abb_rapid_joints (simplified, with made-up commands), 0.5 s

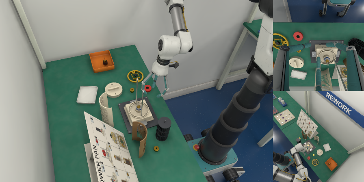R joints 61 62 -105 133 41 -70 20, 394 -216 107, 16 1 -99, 45 89 8, 59, tips 0 -36 200, 31 18 199, -31 18 199. Torso joints 534. Base. Camera 701 428 979, -20 -60 -78, -96 29 3
MoveAbsJ [60.7,62.2,-104.8,133.3,40.9,-70.1,19.9], v10, fine, tool0;
g_MoveTo 59.2;
Set_thumb [0.0,-35.8,199.7];
Set_index [31.1,18.0,199.3];
Set_middle [-31.5,18.0,199.4];
Set_torso [533.9];
Set_base [0.0,0.0,0.0];

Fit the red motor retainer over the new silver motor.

MoveAbsJ [58.5,71.7,-105.3,126.7,45.9,-60.2,5.7], v300, fine, tool0;
Set_thumb [0.0,-36.8,199.7];
Set_index [30.4,17.7,199.3];
Set_middle [-31.4,17.6,199.4];
Set_base [-0.1,0.1,0.0];
